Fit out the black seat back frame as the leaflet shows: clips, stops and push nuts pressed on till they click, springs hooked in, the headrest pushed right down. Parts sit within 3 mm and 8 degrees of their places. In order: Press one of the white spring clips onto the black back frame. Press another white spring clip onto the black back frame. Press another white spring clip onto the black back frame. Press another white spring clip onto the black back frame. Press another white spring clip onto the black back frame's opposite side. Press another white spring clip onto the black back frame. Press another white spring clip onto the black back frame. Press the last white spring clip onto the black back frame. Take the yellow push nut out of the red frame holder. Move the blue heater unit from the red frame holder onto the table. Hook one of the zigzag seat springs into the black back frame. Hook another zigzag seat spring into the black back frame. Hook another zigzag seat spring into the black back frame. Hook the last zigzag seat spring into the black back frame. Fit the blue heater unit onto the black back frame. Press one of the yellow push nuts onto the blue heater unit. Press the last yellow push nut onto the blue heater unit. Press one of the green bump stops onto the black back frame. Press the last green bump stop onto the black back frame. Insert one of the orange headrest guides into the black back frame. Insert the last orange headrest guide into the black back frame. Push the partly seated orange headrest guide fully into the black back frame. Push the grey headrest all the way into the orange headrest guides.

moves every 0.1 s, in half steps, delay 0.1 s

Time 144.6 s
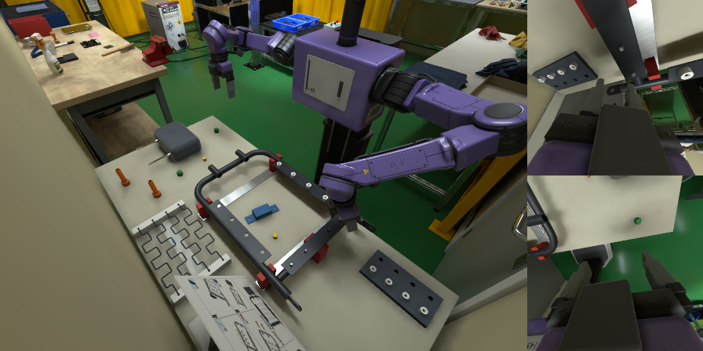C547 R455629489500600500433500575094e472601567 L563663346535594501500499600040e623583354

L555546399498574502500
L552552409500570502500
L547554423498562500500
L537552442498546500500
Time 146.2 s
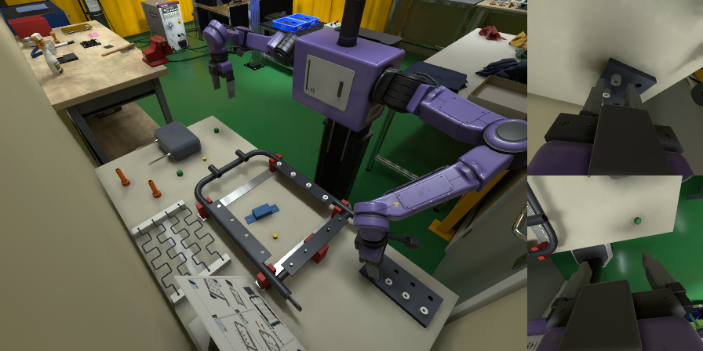C547 R455629489500600500433500574094e472601567 L578681322529594481555500584040e634593356

L504516498
L502508498500502502460
L502502500
hold
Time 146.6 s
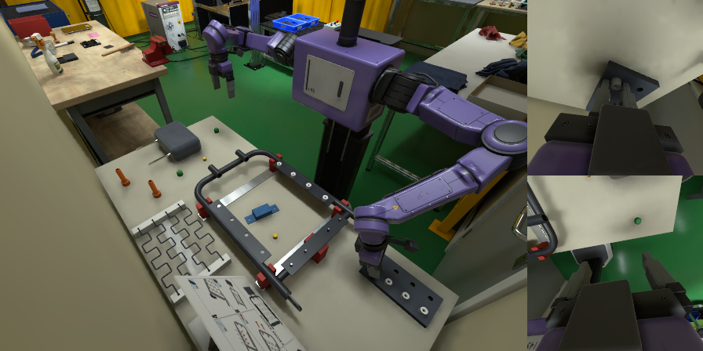C547 R455629489500600500433500574094e472601567 L579684322529594481555500583016e634593356

L500500500500500500500
L500496500
L498480500
L494460503500502500500
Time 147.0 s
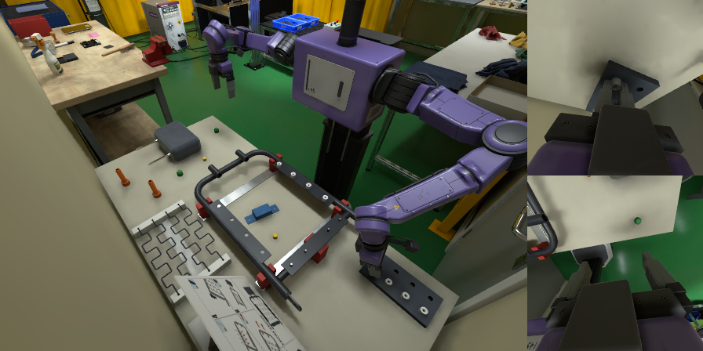C547 R455629489500600500433500574094e472601567 L579683322528594481555500583016e634593356

L471434511500512500500
L441420524500526500500e492484497
L403416538500544500500e459474486
L374422549500556498500e436462479
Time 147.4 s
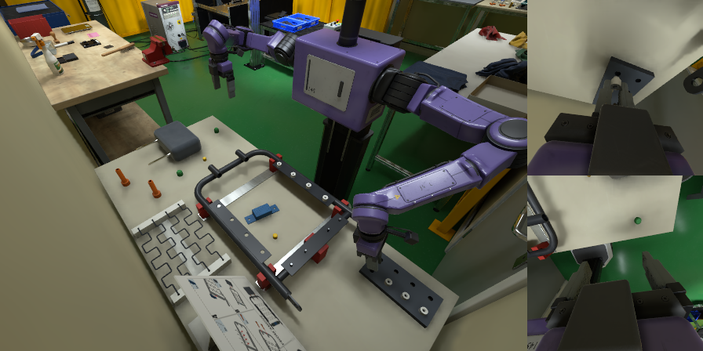C547 R455629489500600500433500574094e472601567 L574673324526594479562501578016e635592357

L355436555500564498500e410456474
L347446560500566500500e398458477
L344454562500568500500
L342460563500568502500
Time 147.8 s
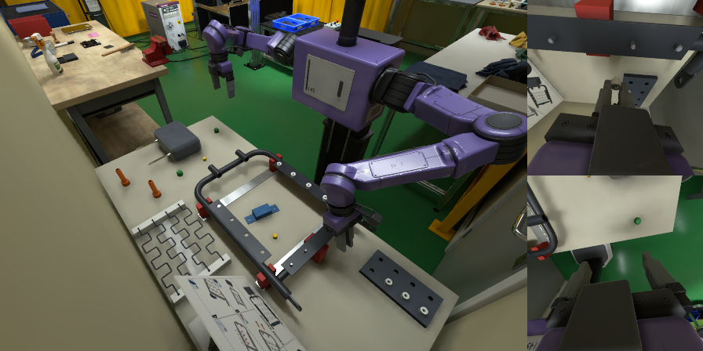C547 R455629489500600500433500574094e472601567 L550663333518594470585500552016e622586353

L340464563500568502500
L338468565502568502500e383482503
L336472565502568502500e382492509
L336476567502568502500e384500516
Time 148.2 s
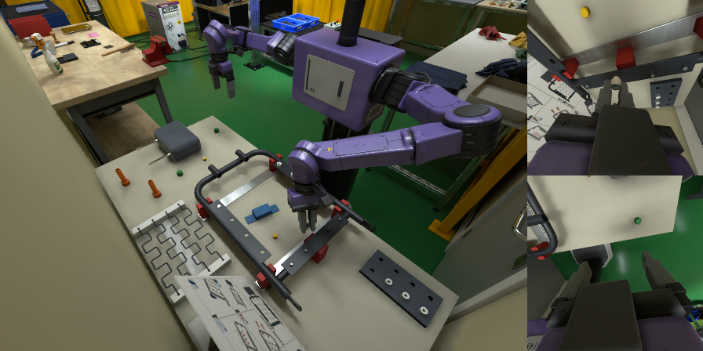C547 R455629489500600500433500574094e472601567 L525657343506594466599499516016e603580352

L336480567500568502500e385508522
L338482567500568502500e386514528
L336488569500568502500e388524534
L336492569500568502500e389528542
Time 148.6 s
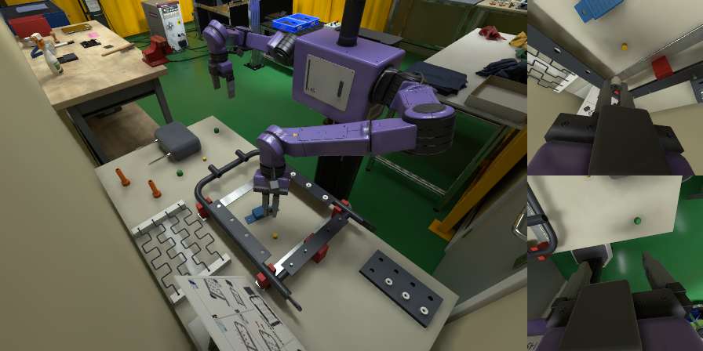C547 R455629489500600500433500574094e472601567 L498654354494594466598499478016e584580355

L336500569500568502500e390538550
L340508567500568502500e393544559
L350522562500564504500e399552563
L369536556500558504500e411554565
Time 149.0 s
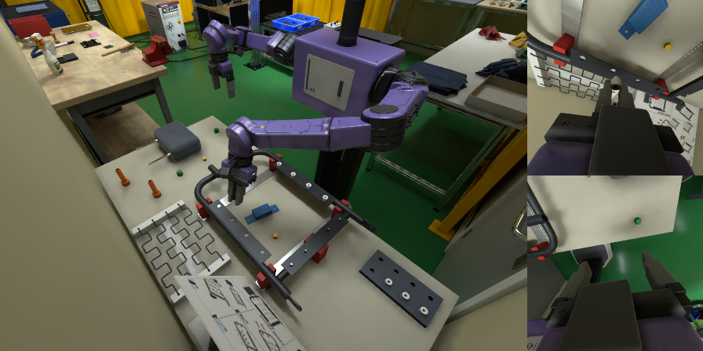C547 R455629489500600500433500574094e472601567 L468654367481594473580499440016e560587366

L405546540500542504500e436552551
L441546522500526504500e460544534
L475534507
L492520499500504502500
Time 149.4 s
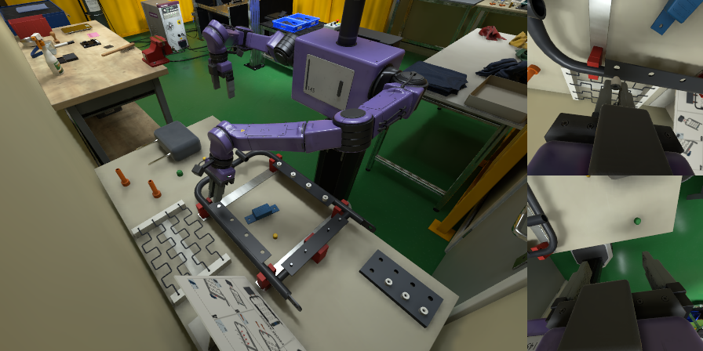C547 R455629489500600500433500574094e472601567 L456660372475594477567499426016e552594372

hold
hold
hold
hold
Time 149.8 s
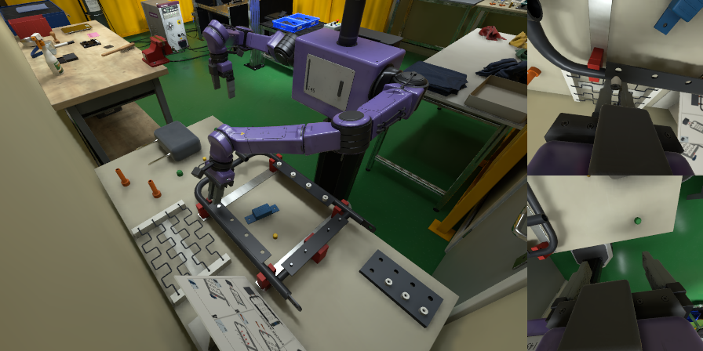C547 R455629489500600500433500574094e472601567 L456662372474594477566500425016e552595373

L502514496
L503526494502500500500
L503536494
L500534496
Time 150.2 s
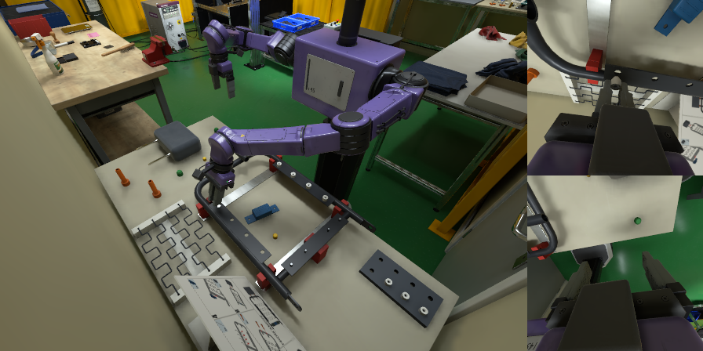C547 R455629489500600500433500574094e472601567 L456664372474594477566500425016e552596373

L500530498
L500528498
hold
hold
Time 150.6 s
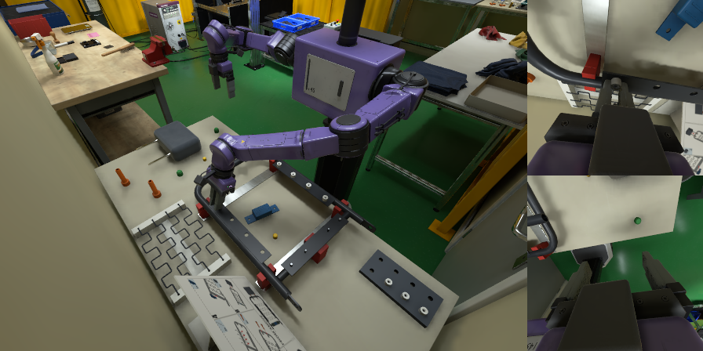C547 R455629489500600500433500574094e472601567 L456669371474594478566500425016e551599373

L498510496
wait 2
L498506498
L500502498
L500500498
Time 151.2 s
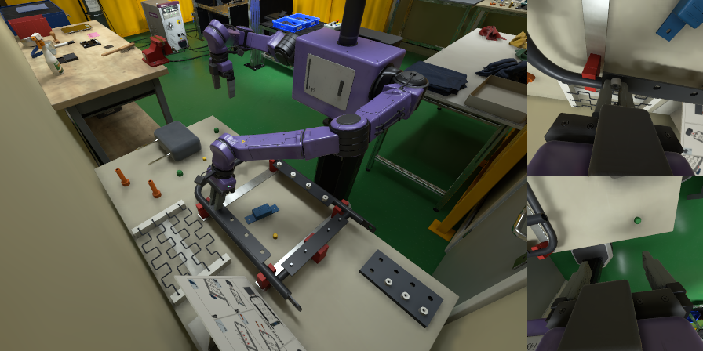C547 R456629489500600500433500574094e472601567 L456669371474594478566500425016e551599374

L500498498
L500496498
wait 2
L500498498
L500500498500500500523
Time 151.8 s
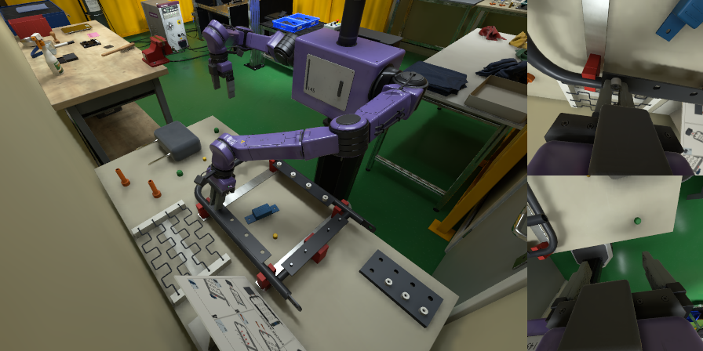C547 R455629489500600500433500575094e472601567 L456669371475594478567500425016e551598373

hold
hold
hold
L500496502
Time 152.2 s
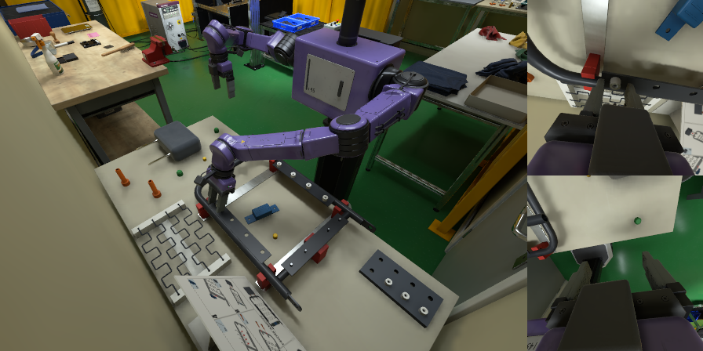C547 R455629489500600500433500574094e472601567 L456669371475594478567500425039e551598373

L504482504
L513466507e514484485
L536446502500494500500e534470467
L565436495500488500500
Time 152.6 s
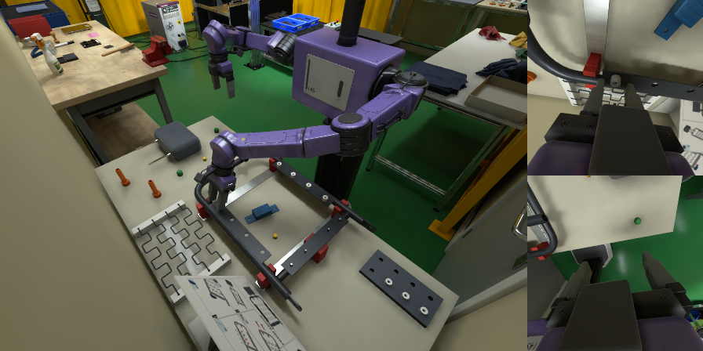C547 R455629489500600500433500574094e472601567 L457666372474594478567500425039e552597373

L599438475500476500500
L629454458500466500500
L649470442500458498500e614454432
L656484436500456498500e621464439
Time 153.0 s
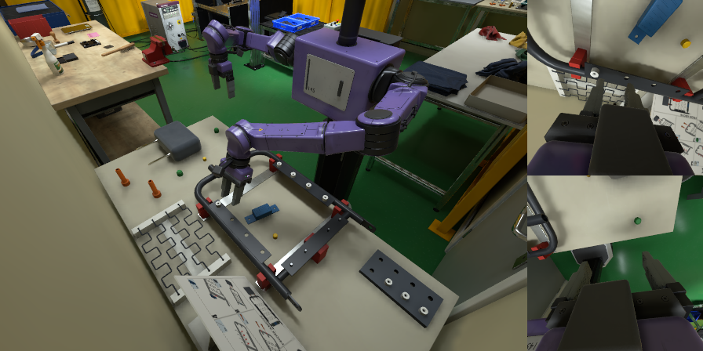C547 R455629489500600500433500574094e472601567 L473656368477594474576501435039e563589364

L658494433502454498500e622474449
L656500430500454498500e627480457
L657504428500454498500e626488467
L657508428500454496500e627498476
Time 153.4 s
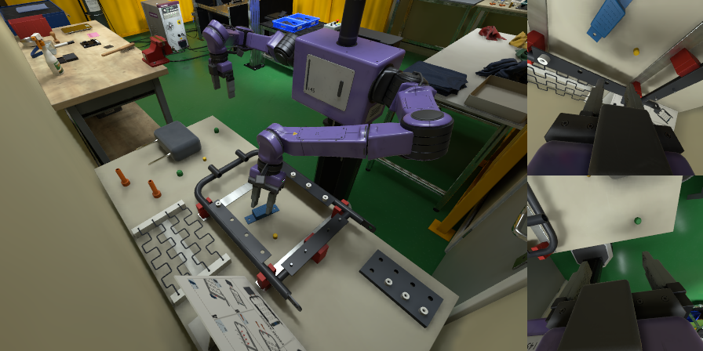C547 R455629489500600500433500574094e472601567 L498655357484594469590501456039e583584354

L657512426502454496500e630504484
L655516426502454496500e632512492
L655518426500454498500e631518502
L655522428500454498500e632528510
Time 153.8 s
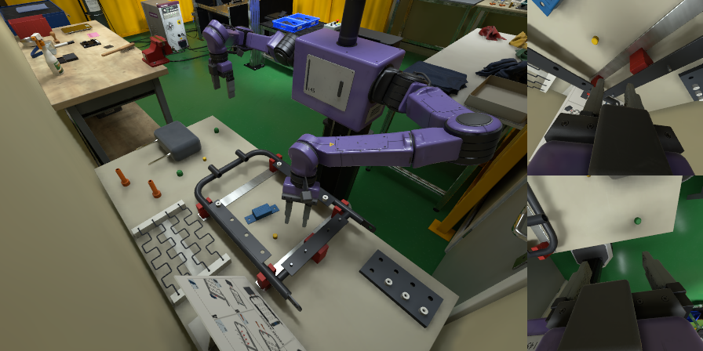C547 R455629489500600500433500574094e472601567 L523657345492594467598501480039e605584351

L655524428500454498500
L653528426500454498500
L651532426500454498500
L651536426500454498500
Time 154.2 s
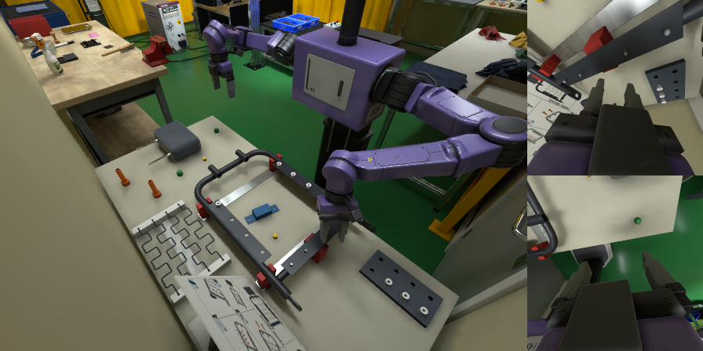C547 R455629489500600500433500574094e472601567 L548660333501594466600501505039e626589354

L649542426500454498500
L645548425500454498500
L632556430500458498500
L614562436500462498500
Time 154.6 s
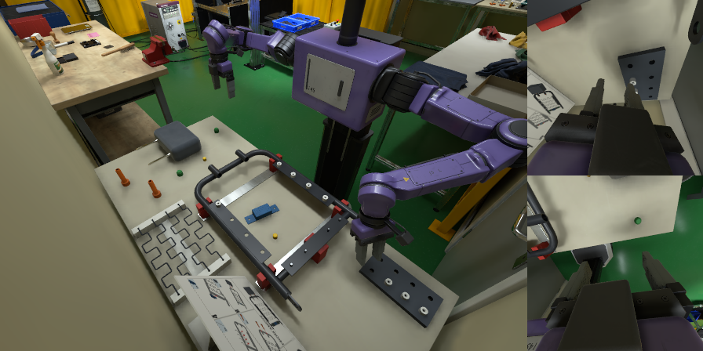C547 R455629489500600500433500574094e472601567 L571667321509594468595501530039e643596361

L582560451500472498500
L550550465498482498500
L524532480
hold
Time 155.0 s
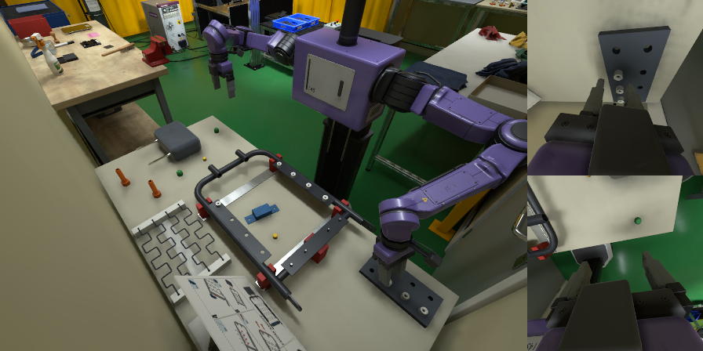C547 R455629489500600500433500574094e472601567 L585677313515594470589500545039e648599364

hold
hold
hold
L504514500
L506528499
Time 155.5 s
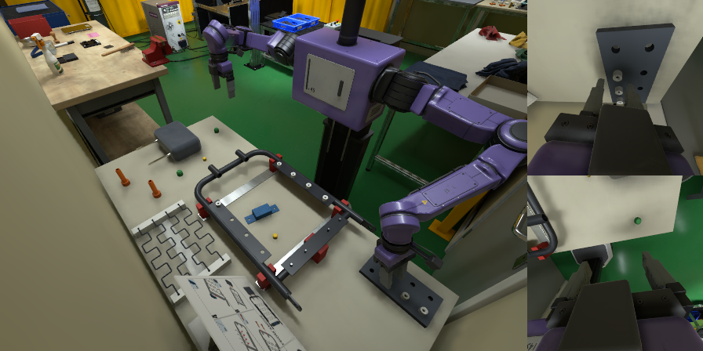C547 R455629489500600500433500574094e472601567 L585677313515594469589500545039e648599364

L509538495
L507536493
L505524492
L502512496500502500461
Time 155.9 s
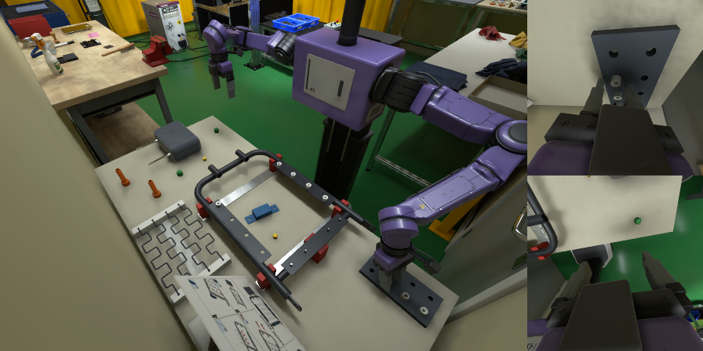C547 R455629489500600500433500574094e472601567 L586682312516594469589500545039e647599363

hold
hold
hold
L500496500
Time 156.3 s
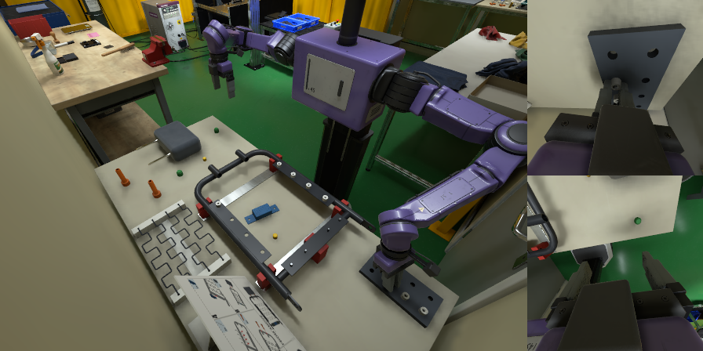C547 R455629489500600500433500574094e472601567 L586684312515594469590500544016e647599363

L500482500
L496462504
L475438511500508500500
L445420522500516500500
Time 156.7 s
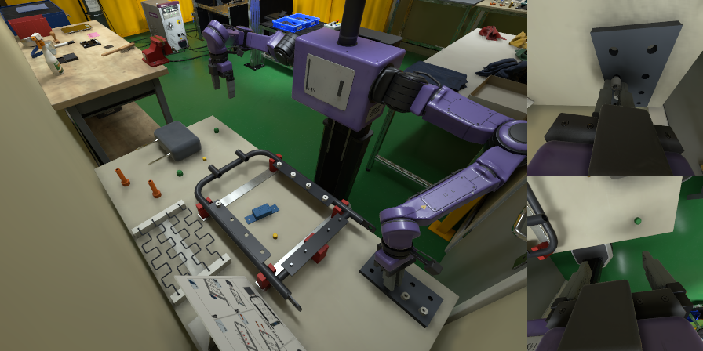C547 R455629489500600500433500574094e472601567 L586681312515594469590500544016e647599364

L408416532500530500500
L381422543500540500500
L362436551502546500500e432468458
L353444557502548500500e418462457
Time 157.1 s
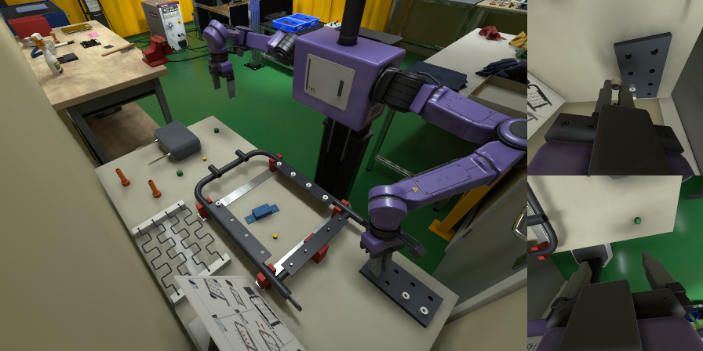C547 R455629489500600500433500575094e472601567 L571667317510594467596500529016e645596362

L349454560502548500500e406460458
L347458560500548500500e396462461
L347464560500548500500e387460468
L344468562500548502500e382462475
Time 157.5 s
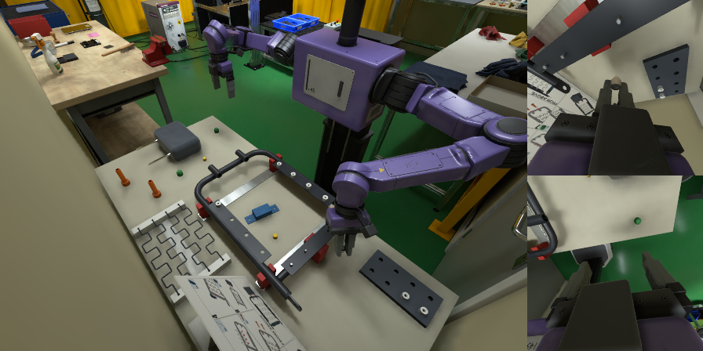C547 R455629489500600500433500575094e472601567 L547659326501594466600499502016e630590355

L344472562500550502500e381468483
L344474562500550502500e380476491
L344478562502550502500e377482499
L342484561502548502500e375492507
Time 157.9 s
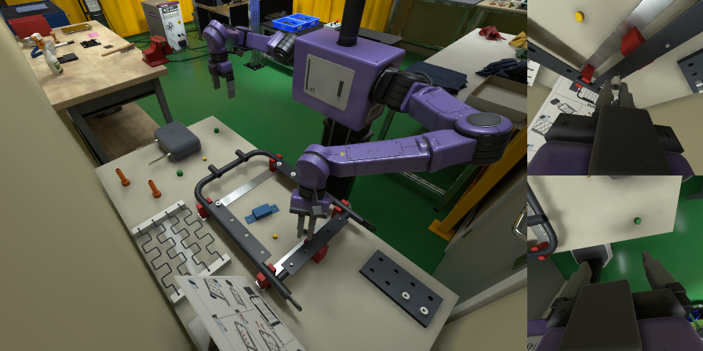C547 R455629489500600500433500574094e472601567 L522655336492594467597499474016e610584351

L342486561502548502500e374498514
L342492563500548502500e373506522
L342498563500550502500e374516531
L344508564500548502500e377524539
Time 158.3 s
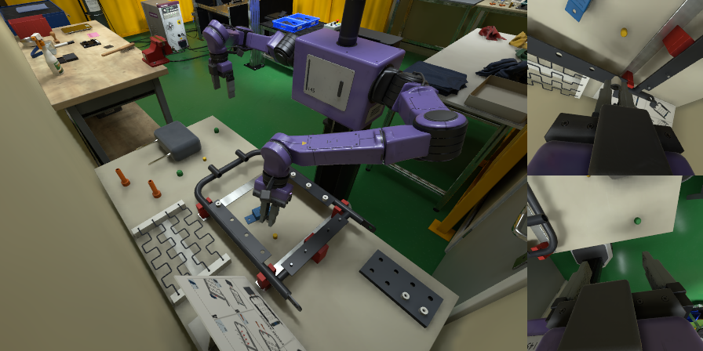C547 R455629489500600500433500574094e472601567 L496653347484594471586499449016e589583353

L357524557500546502500e389538542
L376538549500540504500
L412546535500530504500
L447546520500518504500
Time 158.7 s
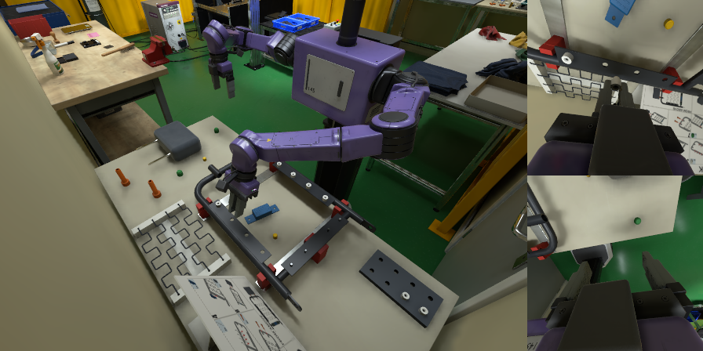C547 R455629489500600500433500574094e472601567 L473657356477594476571499429016e570588360

L477532506
hold
hold
hold
